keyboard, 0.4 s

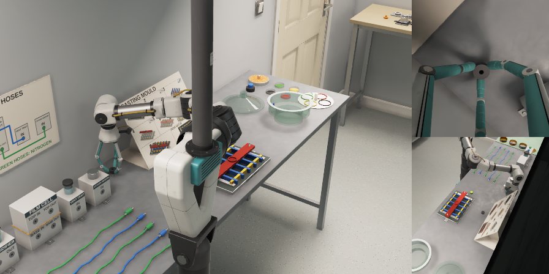R -381 1274 1912, 0 100 0, -23 0 -97, 24, tips 0 -16 199, 16 10 201, -16 10 200. Base. Camera 1298, 0 51 86, 100 0 0

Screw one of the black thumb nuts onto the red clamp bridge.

> d28 r64 s37 x15
